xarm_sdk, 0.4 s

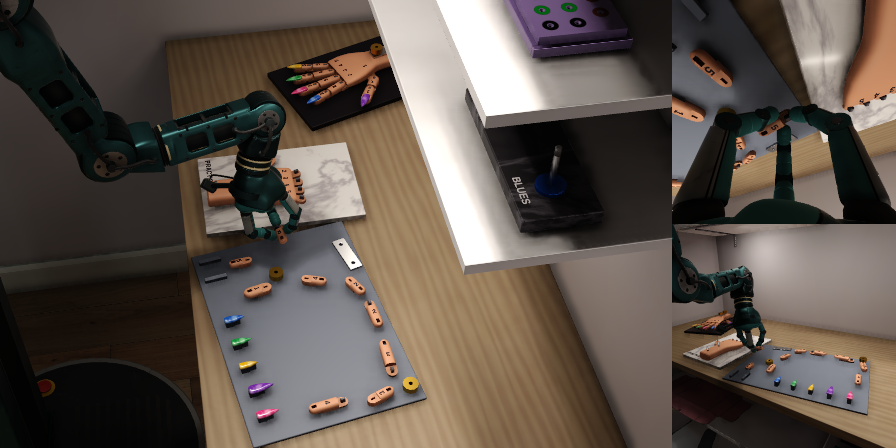R 450 47 53, 28 5 -96, 76 60 25, 16, tips 0 -16 152, 14 8 152, -14 8 152. Base. Camera 336 -1238 1389, 12 69 -72, 99 -16 0
arm.set_servo_cartesian([450.1, 46.6, 52.9, 165.2, 7.6, 126.5])
arm.set_gripper_position(94)
arm.move_thumb(0.0, -16.4, 152.0)
arm.move_index(14.3, 8.3, 151.6)
arm.move_middle(-14.2, 8.2, 152.3)
base.move(0.0, 0.0, 0.0)

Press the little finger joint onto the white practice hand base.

arm.set_servo_cartesian([472.9, 68.0, 52.8, 161.4, -0.8, 95.6])
arm.set_gripper_position(10)
arm.move_thumb(0.0, -10.7, 149.4)
arm.move_index(10.0, 5.2, 149.2)
arm.move_middle(-8.0, 3.1, 149.1)
base.move(0.2, 0.0, 0.0)
